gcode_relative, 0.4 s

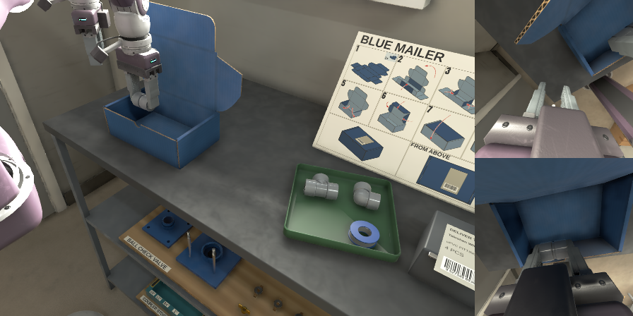R 482 40 114, 0 -1 -100, 4 -100 1, 49. L 490 218 170, 0 1 -100, -73 -68 0, 34. Base. Camera 27 -558 505, 65 45 -62, 59 -80 4

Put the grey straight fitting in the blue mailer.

T1 G91 G1 X-0.1 Y19.4 Z-72.2 A0.0 B0.0 C0.0 S43.5
T2 G91 G1 X0.0 Y0.4 Z-0.1
